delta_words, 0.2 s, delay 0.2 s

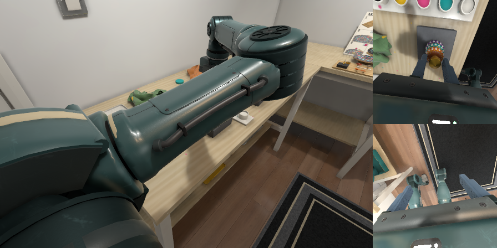R 305 330 26, 0 100 0, 68 0 -73, 110. L 95 317 554, 0 100 0, 62 0 -78, 36. Base. Head 47 39. Camera 450, 0 63 78, 100 0 0

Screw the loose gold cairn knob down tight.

R right 0 L right 0 cw 8 close 36 B500500500 E499500
